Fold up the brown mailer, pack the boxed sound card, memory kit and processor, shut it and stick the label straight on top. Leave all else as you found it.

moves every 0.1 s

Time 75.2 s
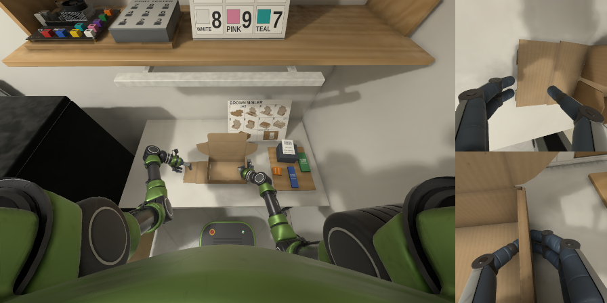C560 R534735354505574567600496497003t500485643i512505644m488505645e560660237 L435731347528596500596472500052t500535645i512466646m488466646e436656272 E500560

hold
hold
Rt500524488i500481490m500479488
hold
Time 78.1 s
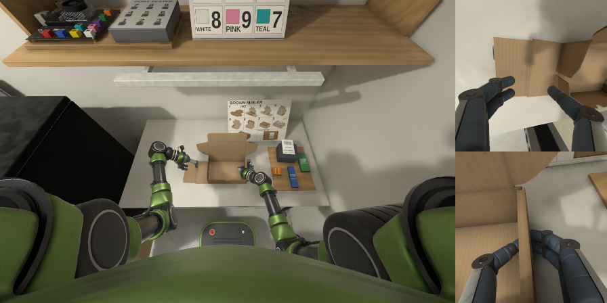C560 R534735354505574568600497496003t500485643i512505644m488505644e559660237 L445718347527596500596473500052t500535645i512466646m488466647e441658266 E500560

L459521499
L469535499
L481541499
L492531499
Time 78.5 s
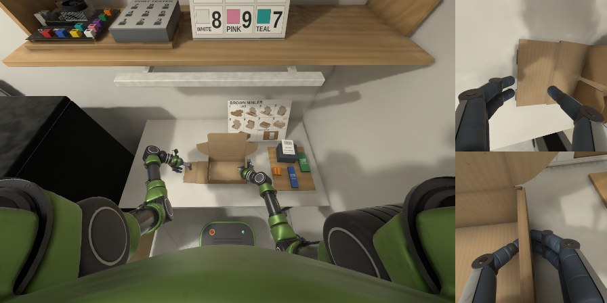C560 R534735354505574567600496496003t500485643i512505644m488505644e560660237 L435730347528596500596472500052t500535645i512466646m488466647e437656271 E500560

hold
hold
hold
hold
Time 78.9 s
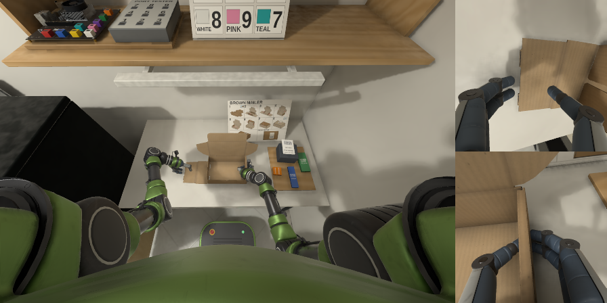C560 R534735354505574568600496496003t500485643i512505644m488505644e560660237 L435733347527596500596473500052t500535645i512466646m488466647e436655273 E500560

hold
hold
L507506499
L513512499
L517511499
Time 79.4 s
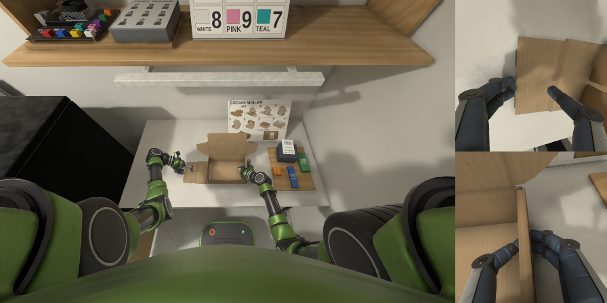C560 R534735354505574568600496496003t500485643i512505644m488505644e560660237 L437735347527596500596473500052t500535645i512466646m488466647e436655273 E500560

L516505500
L512502498
L508502498
L505498498
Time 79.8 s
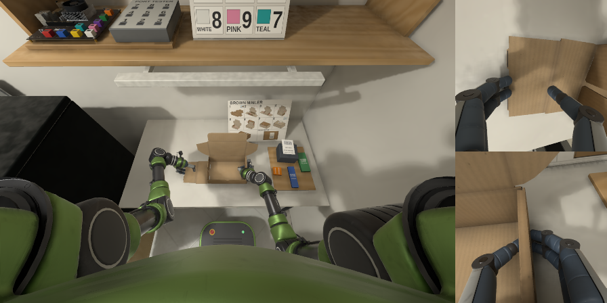C560 R534735354505574567600496496003t500485643i512505644m488505645e560660237 L440735348526597500597474500057t500535645i512462646m488461647e438656272 E500560

L505492498i500505500m500506500
L505486498i500506501m500507500
L505483499i500508500m500508499
L507482498i500509500m500510499
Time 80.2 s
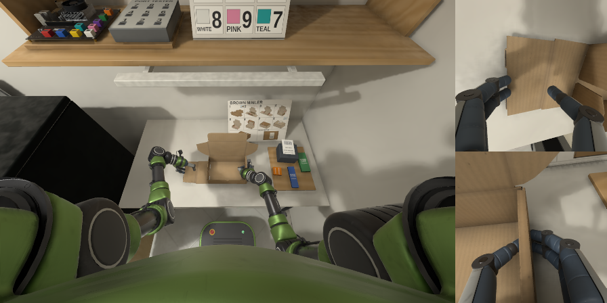C560 R534735354505574567600496497003t500485643i512505644m488505645e560660237 L441731347526596500596474500058t500535645i512460647m488460647e439656270 E500560

L508483498i500511499m500511499
L510483498i500512499m500512499
L511485499i500513498m500513498
L513486499i500513498m500514498
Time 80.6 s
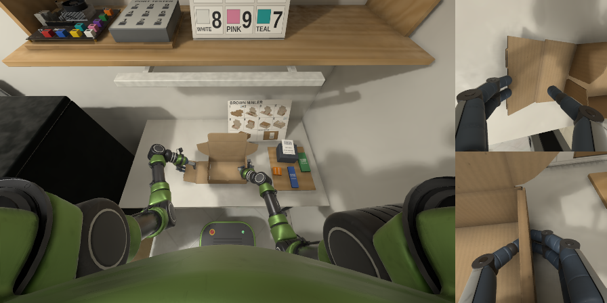C560 R534735354505574567600496496003t500485643i512505644m488505645e560660237 L443725347526597500597474500057t500535645i512462647m488461647e440657268 E500560

Rt500523489i500480489m500479487 L514487498i500514498m500514498
L516488498m500514498
L518490498i500514498m500514498
L519492498m500513498
